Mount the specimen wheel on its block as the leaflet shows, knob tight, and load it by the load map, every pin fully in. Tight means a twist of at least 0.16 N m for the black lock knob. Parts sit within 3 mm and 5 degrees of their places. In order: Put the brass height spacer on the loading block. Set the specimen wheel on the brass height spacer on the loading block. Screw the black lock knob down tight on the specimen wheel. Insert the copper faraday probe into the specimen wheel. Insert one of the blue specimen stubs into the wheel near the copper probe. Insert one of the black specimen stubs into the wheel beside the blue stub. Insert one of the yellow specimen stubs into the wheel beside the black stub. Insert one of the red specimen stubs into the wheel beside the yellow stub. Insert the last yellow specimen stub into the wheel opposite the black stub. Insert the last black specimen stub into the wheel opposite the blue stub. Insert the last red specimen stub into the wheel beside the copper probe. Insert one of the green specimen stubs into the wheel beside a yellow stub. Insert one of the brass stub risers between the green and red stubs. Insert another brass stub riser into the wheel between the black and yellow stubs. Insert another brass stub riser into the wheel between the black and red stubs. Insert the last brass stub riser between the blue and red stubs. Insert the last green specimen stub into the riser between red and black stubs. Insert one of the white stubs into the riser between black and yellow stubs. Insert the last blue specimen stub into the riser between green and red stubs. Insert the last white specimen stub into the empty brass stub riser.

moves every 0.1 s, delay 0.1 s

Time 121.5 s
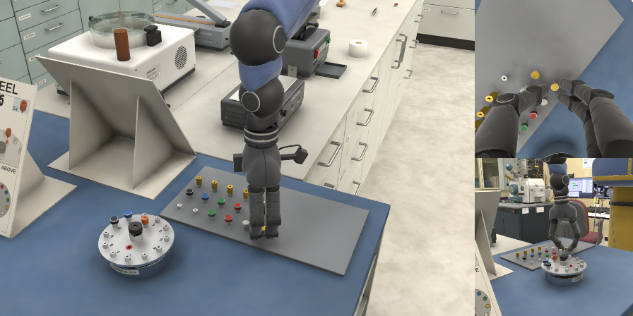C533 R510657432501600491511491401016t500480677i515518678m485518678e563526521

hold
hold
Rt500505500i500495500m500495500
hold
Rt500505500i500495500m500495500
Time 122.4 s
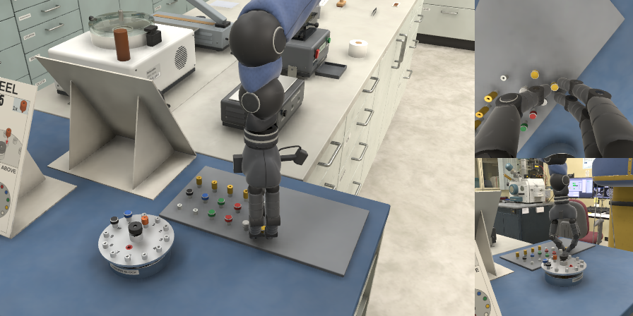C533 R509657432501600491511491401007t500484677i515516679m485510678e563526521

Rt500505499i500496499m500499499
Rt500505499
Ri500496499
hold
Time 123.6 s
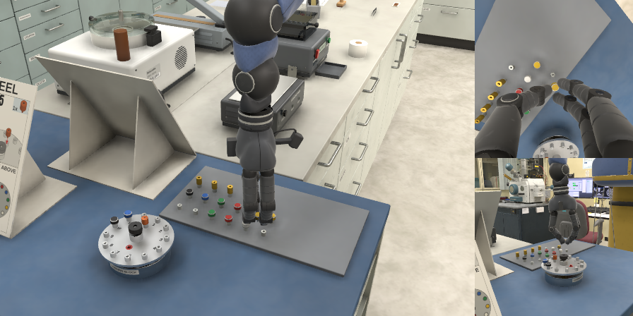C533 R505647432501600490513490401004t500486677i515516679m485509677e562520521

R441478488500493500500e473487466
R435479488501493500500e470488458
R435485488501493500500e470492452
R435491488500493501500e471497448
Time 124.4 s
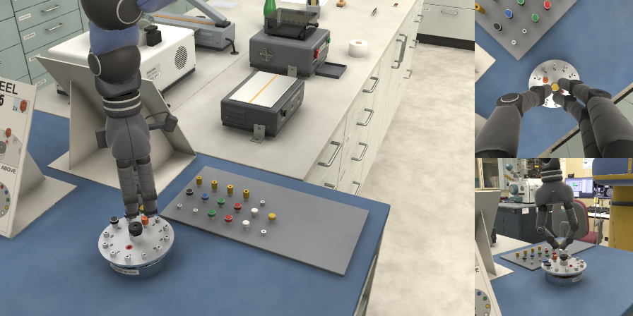C533 R452637422505599490533489406004t500486677i515516679m485508677e540513483

R460512493501496502500
R478514496
R493513499t500502499i500495498
R501508501
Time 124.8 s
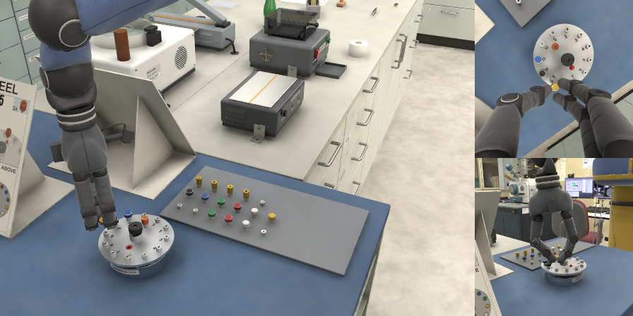C533 R437641420504599490537489408004t500486677i515516679m485508677e533519461

R503504500
hold
hold
hold
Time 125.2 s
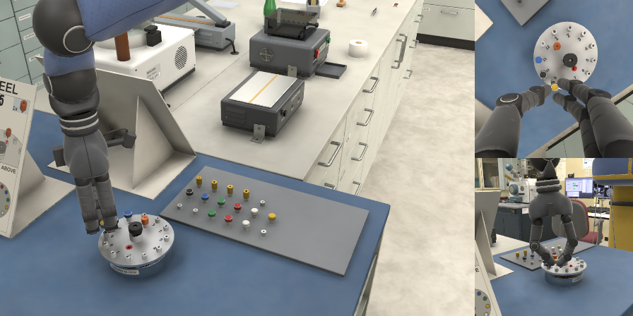C533 R437643420503600491537490408004t500485677i515515678m485508677e533520461

hold
R501499499
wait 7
R502499499
hold
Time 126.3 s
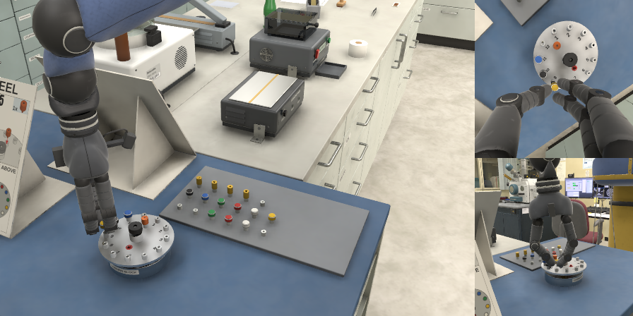C533 R437644420503600491537490408004t500485677i515515678m485508677e533520461

hold
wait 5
R501500499
R501502499
R501503499
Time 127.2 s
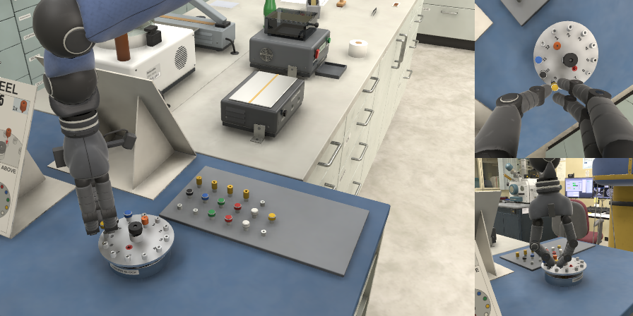C533 R437644420503600491537490408004t500485677i515515678m485508677e533520461

R502503499500499500500
R502503499
R501504499
R501504499
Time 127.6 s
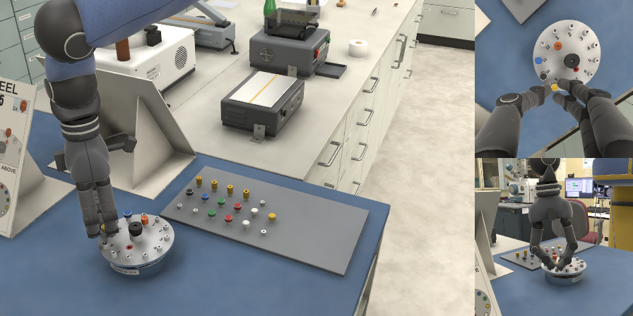C533 R437646420503600491538490408004t500485677i515515678m485508677e533522460

R501503499
hold
R502500499
hold
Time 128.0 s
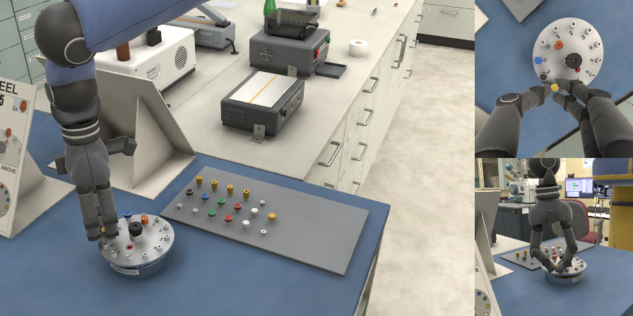C533 R437647420503600491538490408004t500485677i515515678m485508677e533523460

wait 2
Rt500502499i500498499
Rt500499500i500499500
Rt500498500i500502500m500502500
Rt500497500i500503500m500503500
Rt500496500i500504500m500505500
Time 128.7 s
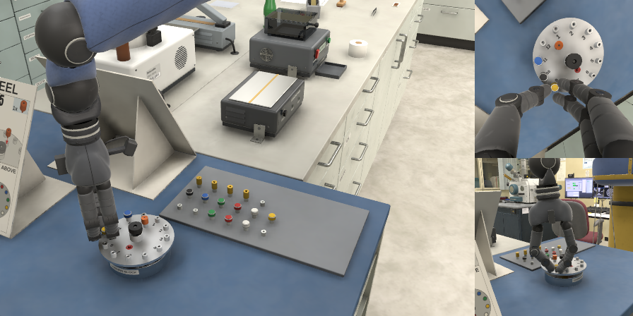C533 R437648420503600491538490408006t500484677i515516678m485509677e533523460

Ri500504500
Rt500497500i500501500m500503500
Rm500504500
R501496499t500500499i500499500m500504501
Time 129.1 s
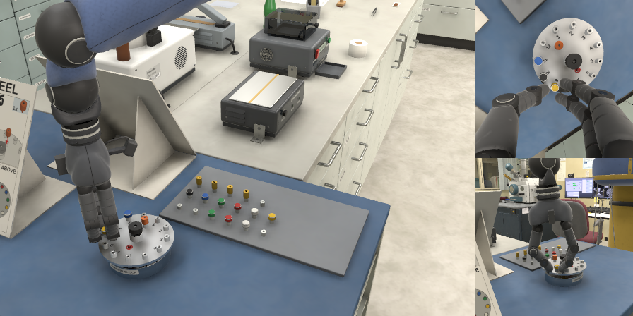C533 R437648420503600491538490408015t500479677i515519678m485514677e533523460

R501492499t500501500
R503486499500501500500m500502501
R506481500500502500500
R515479504500503500500m500501500
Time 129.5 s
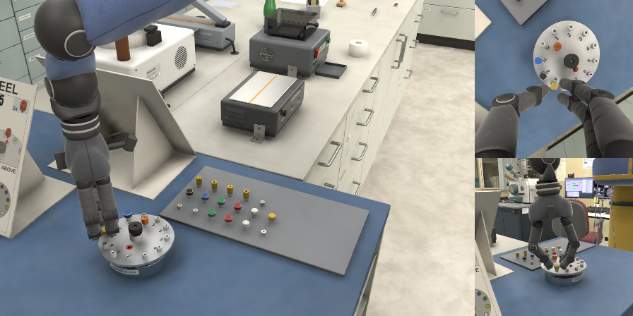C533 R438644420503600491537490408015t500480677i515519678m485517678e533521461

R529481510500503500500
R541487514500504499500m500501500
R547493517500505499500
R550498516500505499500e521498550
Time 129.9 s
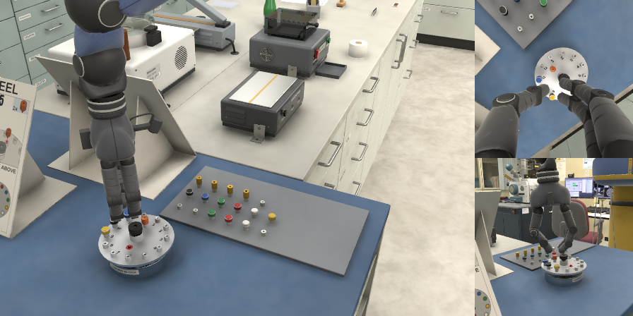C533 R450637425502600491532491406016t500480677i515519678m485518678e538515479

R550500517499505499500e523498548
R550501516499505499500
R549501516500505499500
R550510515500505499500
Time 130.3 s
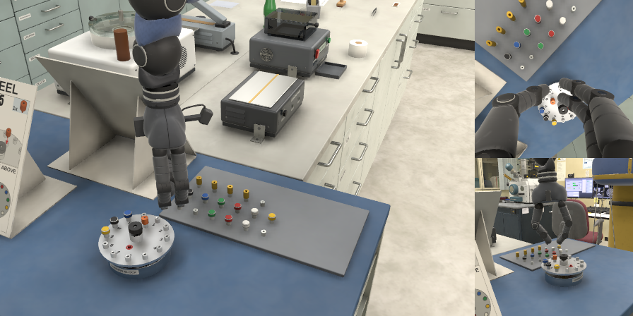C533 R471638433501600491525491404016t500480677i515519678m485518678e548513501

R546513515499505499500
R541518514499504499500
R532520510500503499500
R521519506e509511510
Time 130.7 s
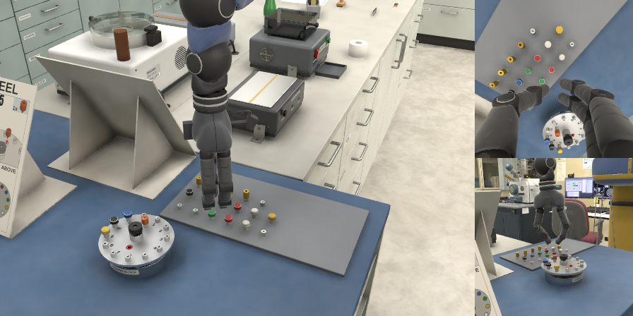C533 R489644439501600490519490402016t500480677i515519678m485518678e559517517

R510514502e503508503
R502507499e501505500
R501503498e500504499
hold
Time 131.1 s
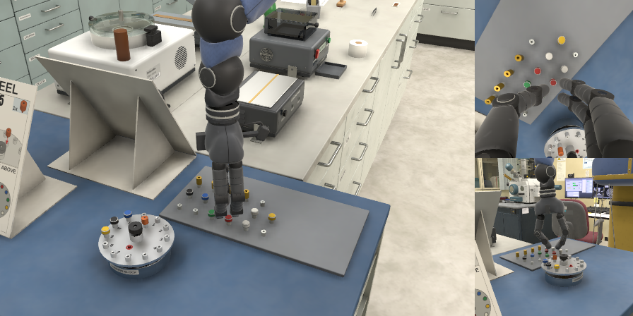C533 R493650440501600490518490402016t500480677i515519678m485518678e561521519

R501500499
hold
hold
hold
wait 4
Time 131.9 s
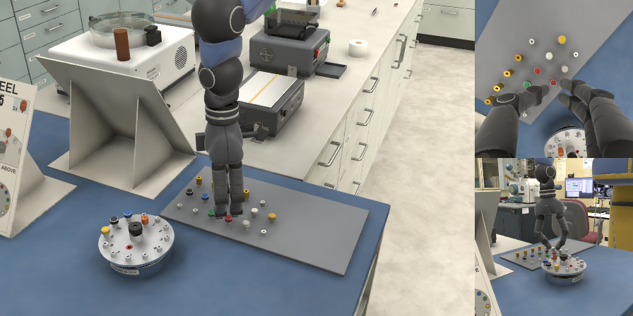C533 R493650441501600491518490402016t500480677i515519678m485518678e561521519

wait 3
R500502499
R500506499
R501509498
R501511498
R501510499
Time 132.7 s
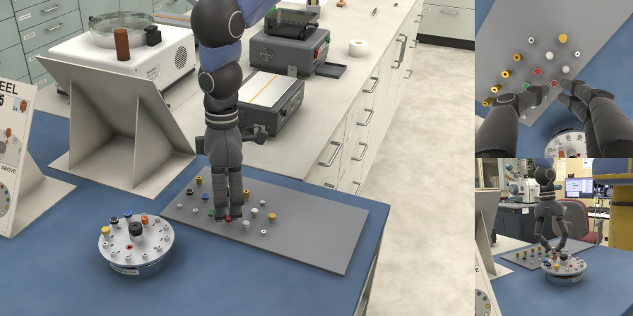C533 R492654440502600490518490402016t500480677i515519678m485518678e560523518

R501508499
R500504499
hold
R501500499
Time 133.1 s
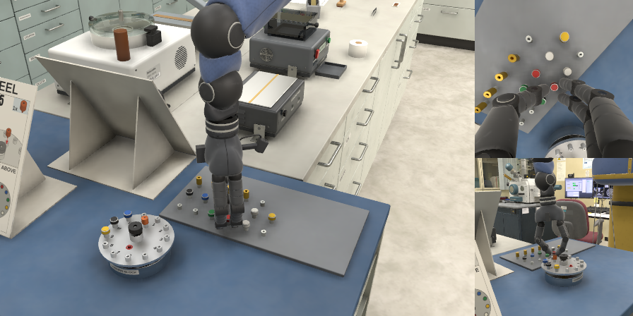C533 R492657440502600490518490402016t500480677i515519678m485518678e560525518

hold
R501499499
hold
Rt500505500i500495500m500496500
Ri500494500m500495500
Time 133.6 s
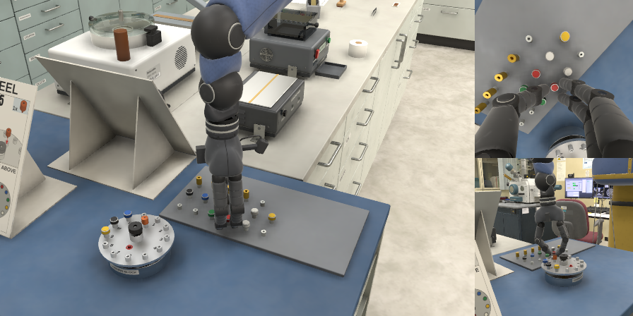C533 R493657440501600491518490402016t500480677i515519678m485518678e560525518

Rt500505500i500494500m500495500
Rt500501500i500499500m500495500
Rm500495500
Rm500495500
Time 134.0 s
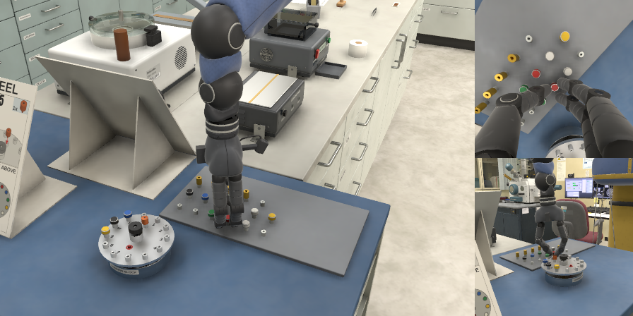C533 R492657440501600491518490402007t500484677i515515679m485513678e560525518

Rt500503499i500497499m500499500
Rt500505498i500495498m500499499
hold
Ri500495498m500499499
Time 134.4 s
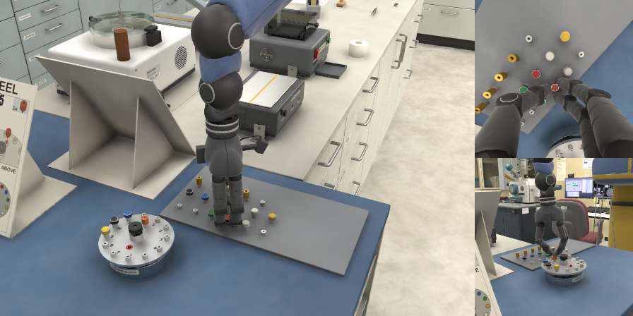C533 R492657440501600491518490402005t500485677i515515679m485509678e560525518

hold
hold
R501494499
R500489499
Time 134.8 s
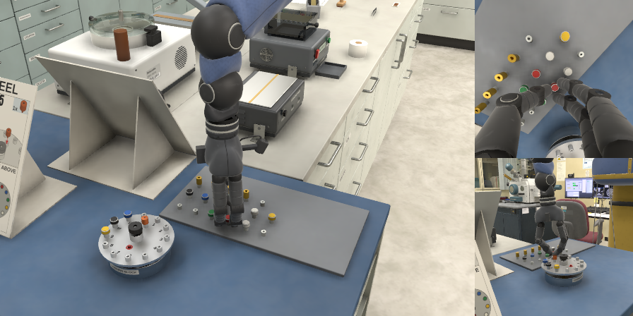C533 R493657440501600491518490402004t500485677i515515678m485508677e560525518

R500482498
R498477497500499500500
R488471492500494500500e491480491
R476468486500488499500
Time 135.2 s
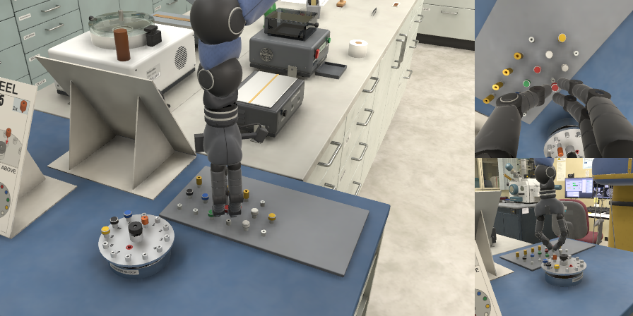C533 R492649440501600490519490402004t500485677i515515678m485508677e561522519

R464470479500484499500
R457475476500482500500
R454483474501480500500
R452490473501480500500
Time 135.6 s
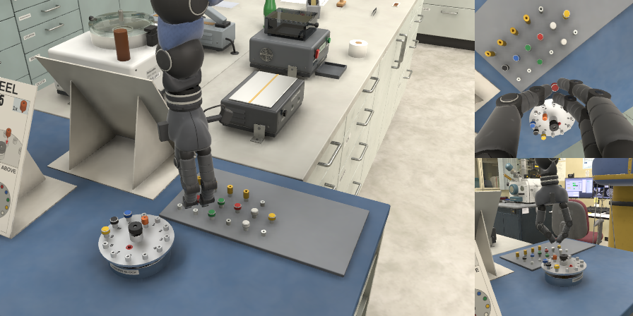C533 R476638432504599491542490410004t500485677i515515678m485508677e552513506

R452495473500480501500
R452497473500480501500e471498435
R452498474501480501500e472500427
R454500474501482501500e476506423
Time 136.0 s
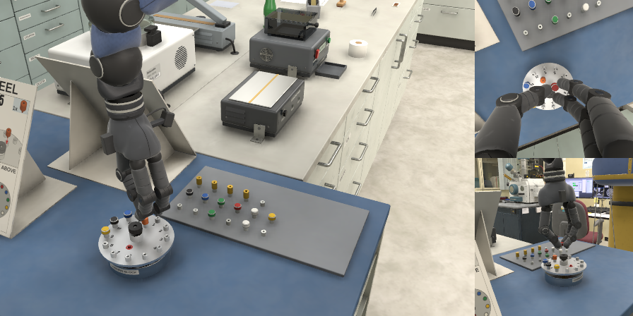C533 R455637421508599492566489426004t500485677i515515678m485508677e539510482

R460506477501485501500
R469512482501488502500
R483515489
R495512497500498502500
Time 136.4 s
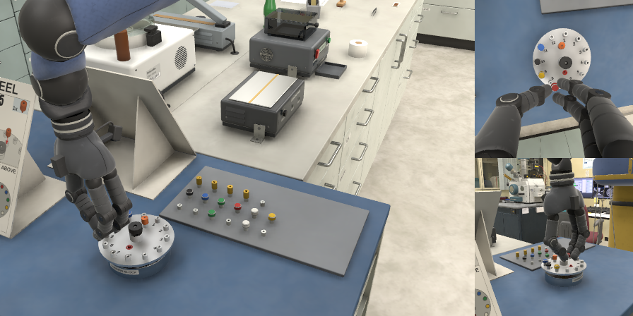C533 R439640412509599494580489441004t500485677i515515678m485508677e531514452

R501508501500500501500
hold
R502500499
hold
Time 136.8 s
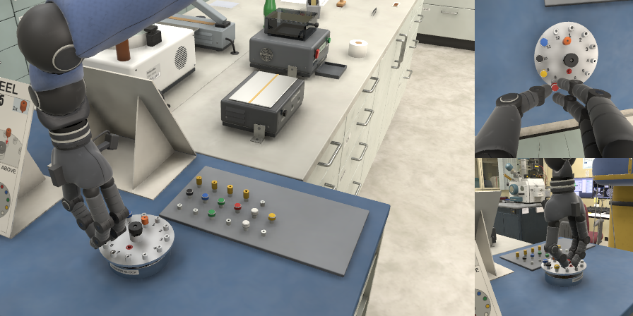C533 R439643412508599494581490442004t500485677i515515678m485508677e531517449

hold
hold
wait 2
R502499500
R503499500
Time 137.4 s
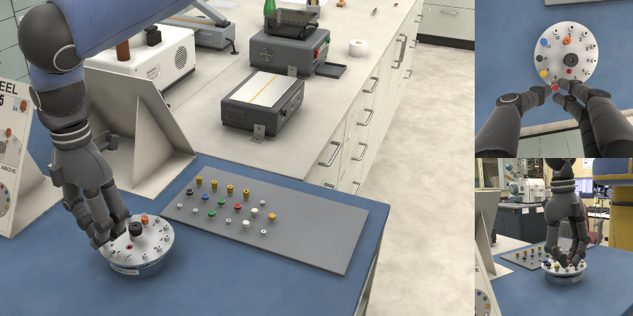C533 R439643412508599494581490442004t500485677i515515678m485508677e531517449

hold
hold
hold
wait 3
R501500500
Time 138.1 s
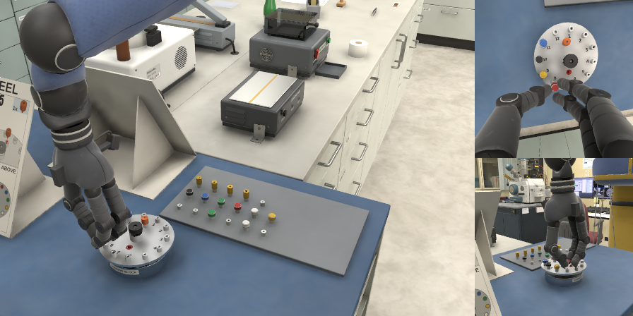C533 R439643412508600494581490442004t500485677i515515678m485508677e531517450

hold
R501501499
R501502499
R501504499
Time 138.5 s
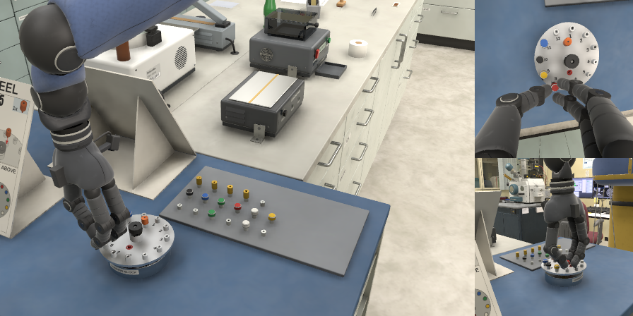C533 R439644412508599494581490442004t500485677i515515678m485508677e531518450

R501504499
R502504499
R502504500
R502503500
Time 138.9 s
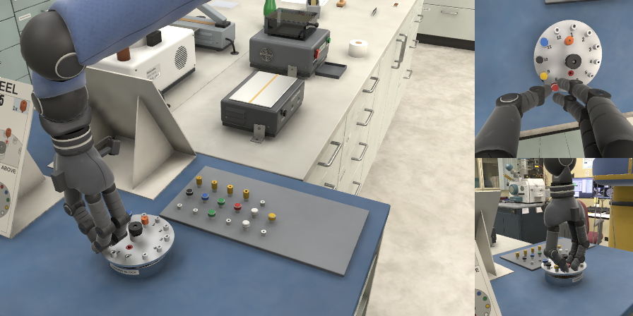C533 R439646412508599494581490442004t500485677i515515678m485508677e531519449

R502501499
hold
hold
hold
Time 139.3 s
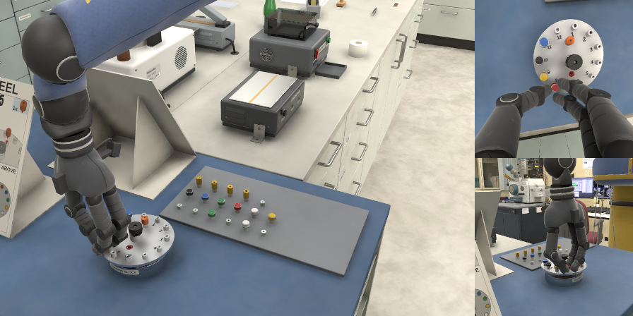C533 R439647412508600494581490442004t500485677i515515678m485508677e531520449

Rt500502499i500497499
Rt500500499i500499500
Rt500498500i500502500m500502500
Rt500497500i500503500m500503500
R501499499t500496500i500504500m500505500
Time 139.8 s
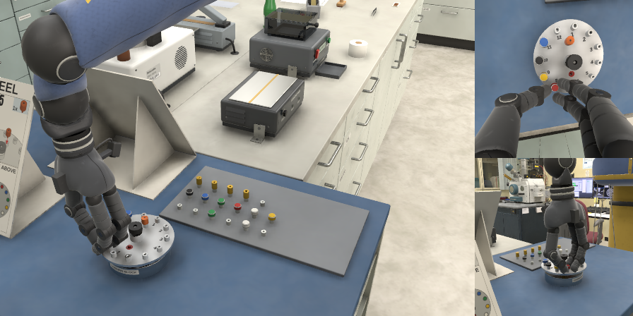C533 R439647412508600494581490442007t500484676i515516679m485509677e531520449

hold
Ri500501500m500506501
R502499499m500505501
R502497499
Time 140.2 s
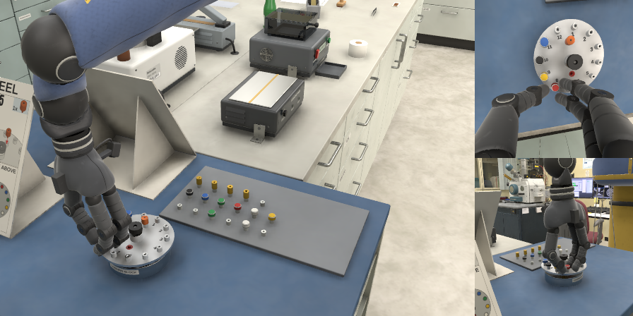C533 R439647412508599494581490442014t500480676i515519679m485514677e531520448

R502492499500499500500i500499499m500502500
R505484501500496500500m500502500
R510477503500494500500m500501500
R522477507500490500500
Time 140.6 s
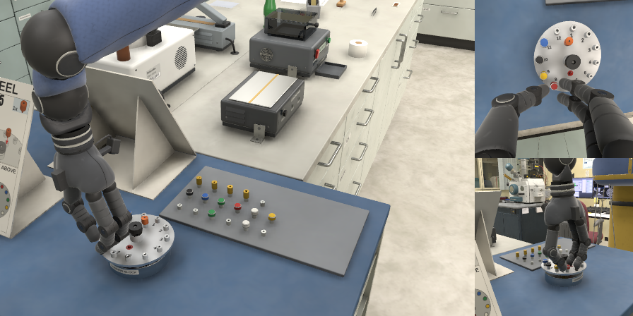C533 R439645413508600494582490444015t500480676i515518678m485518678e531518450

R538484511500486500500
R551491517500483500500
R559495520500480499500
R564498521500477499500e517477548
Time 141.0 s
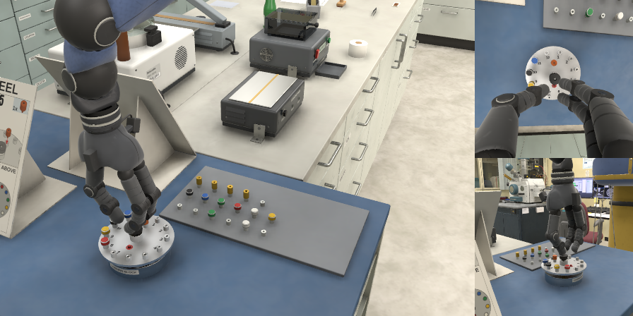C533 R453638417508600496591491460015t500480676i515518678m485518678e535506469

R565501521500476499500e518477543
R566503521499476498500
R566507521499476498500
R565509522500477499500
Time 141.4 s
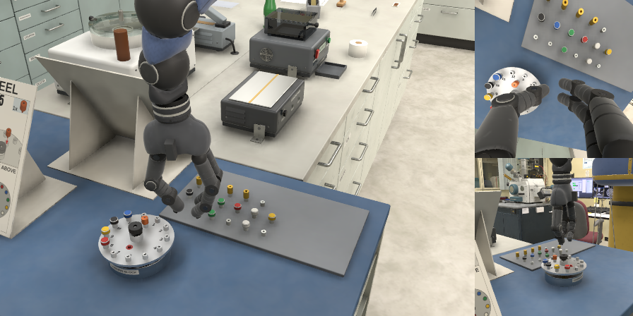C533 R480638427508600499599492493015t500480676i515518678m485518678e543496489

R566512521500477499500
R560512520500480498500
R550514516500484498500e515513528
R537515511500489499500e512520523
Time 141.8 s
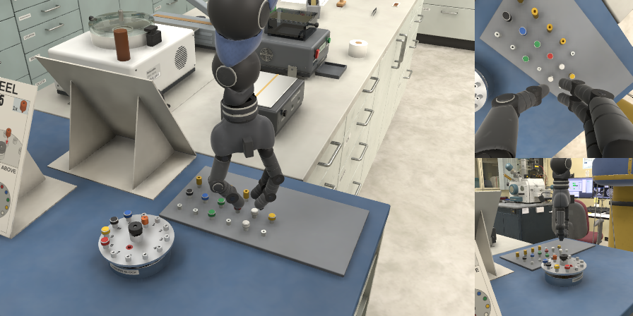C533 R507643436508600502597491525015t500480676i515518678m485518678e551492504

R521515505e506518512
R508512501e500512502
Re499507500
R500500499
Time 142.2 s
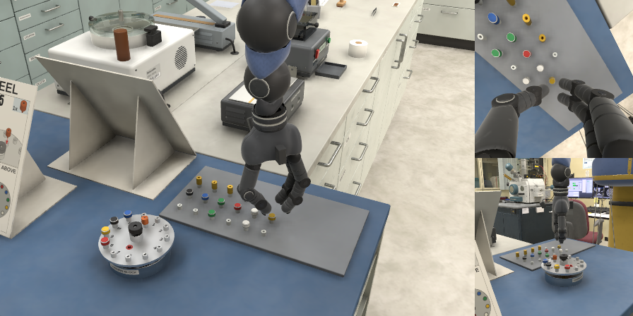C533 R517650440509600503594491534016t500480676i515518678m485518678e555498510

hold
R501499499
R501499499500499500500
hold
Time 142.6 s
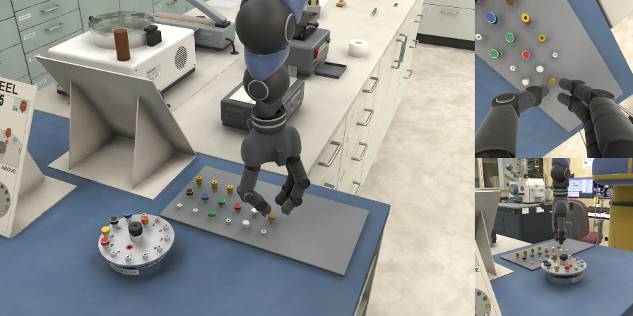C533 R517650440509600503594491534016t500480676i515518678m485518678e555499510

hold
hold
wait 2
R500499498
hold
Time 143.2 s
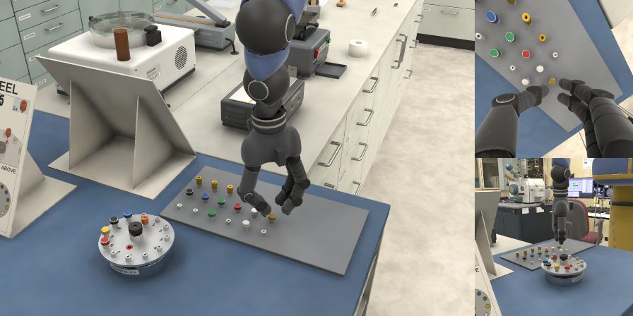C533 R517650440509600503593490535016t500480676i515518678m485518678e554499510

hold
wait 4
R499502499
R498506499
R499510499
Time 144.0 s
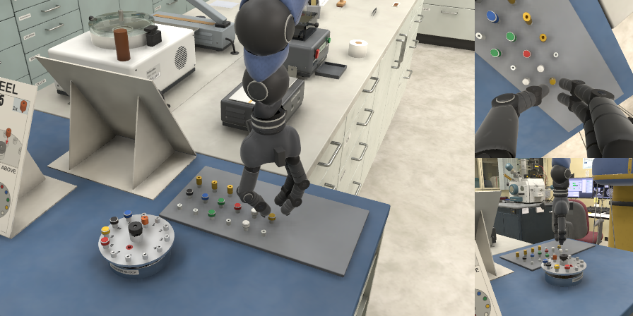C533 R516651440509600503593491535016t500480676i515518678m485518678e554499510

R500511499
R500510499
R501508499
R501505498
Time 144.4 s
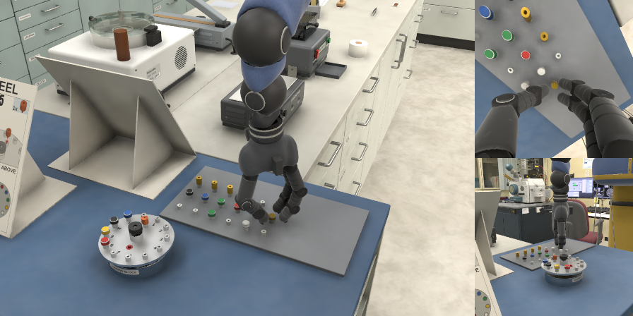C533 R516656440509600503593490535016t500480676i515518678m485518678e553503509

hold
R501499499
hold
R501499499
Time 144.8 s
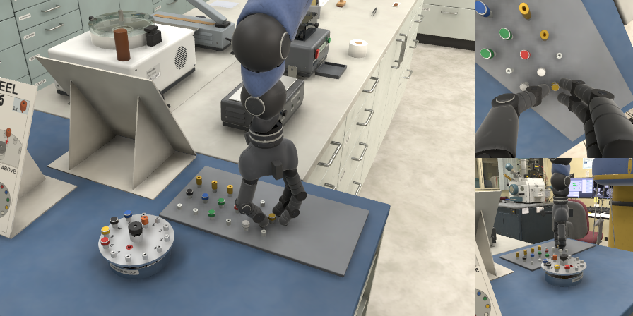C533 R516657440509600503593490535016t500480676i515518678m485518678e553504509

hold
Rt500504500i500496500m500496500
hold
Rt500504500i500496500m500495500
Rt500504500i500501500m500495500
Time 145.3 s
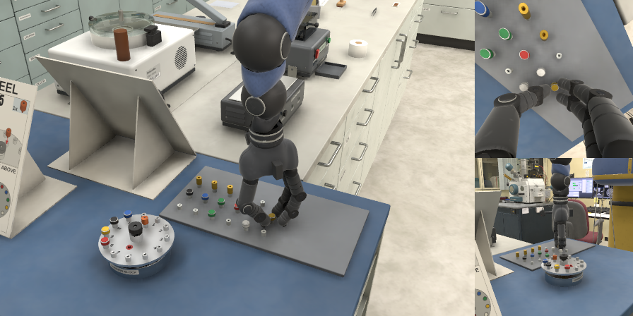C533 R516657440509600503593490535010t500483676i515516678m485515678e553504509

Rt500499500i500501500m500495500
Rt500499500m500495500
Rt500501500i500499500m500498500
Rt500504499i500497499m500499499
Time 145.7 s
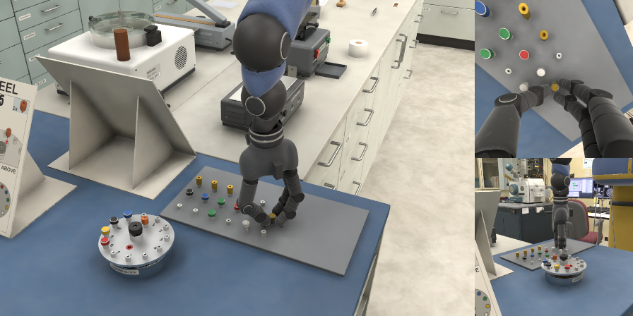C533 R516657440509600503593490535007t500483677i515517678m485509678e553504509

Rt500505499
Ri500496499
hold
hold
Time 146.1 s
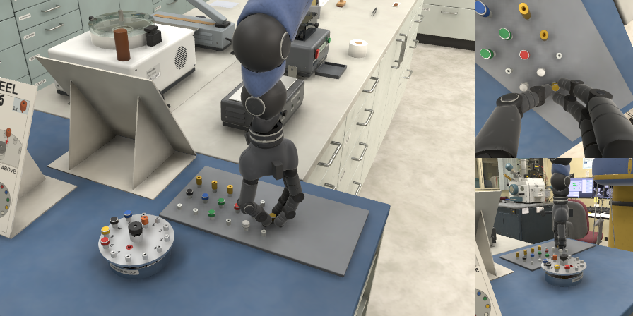C533 R516657440509600503593491535004t500486676i515516678m485509677e553504509

R501495499
R501490499
R500484499
R498480497500499500500
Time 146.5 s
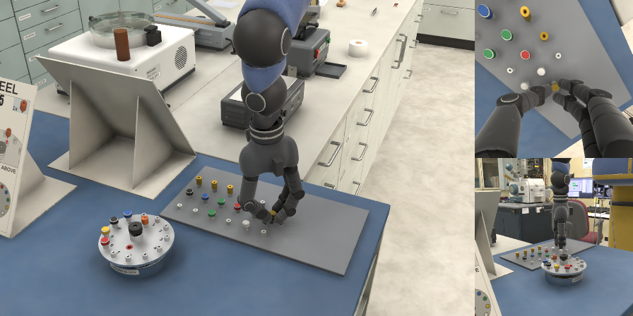C533 R516655440509600503593491535004t500486677i515516678m485509677e554503509

R487476491500493500500
R475475484501485500500
R464479477501478500500e480482463
R458483473500475500500e478483456
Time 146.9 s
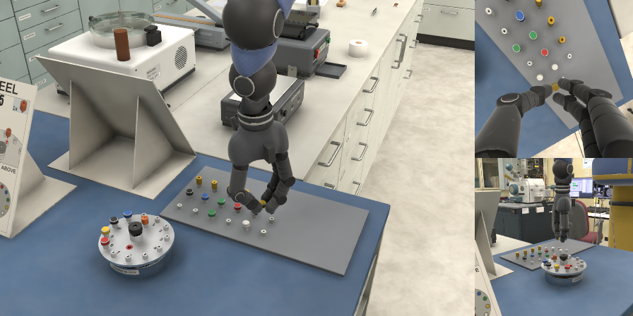C533 R509646436508600504587491548004t500486677i515516678m485509677e552496505

R457485472500473500500
R457485474500472500500
R458487474500471501500e484503464
R457488473500472501500e485508465
